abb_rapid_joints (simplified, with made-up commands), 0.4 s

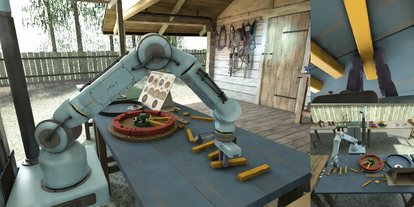R joints 29 47 12 90 -26 51 -11, 590 -211 20, 0 0 -100, -26 -97 0, 17. Torso joints 509. Base. Camera 96 -670 413, 42 87 -25, 90 -44 -3
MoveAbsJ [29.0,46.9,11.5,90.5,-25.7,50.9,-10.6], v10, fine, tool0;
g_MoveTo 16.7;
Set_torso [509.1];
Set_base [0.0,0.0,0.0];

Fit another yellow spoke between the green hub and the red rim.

MoveAbsJ [28.2,40.9,13.9,95.2,-26.6,52.9,-14.8], v150, fine, tool0;
g_MoveTo 0.0;
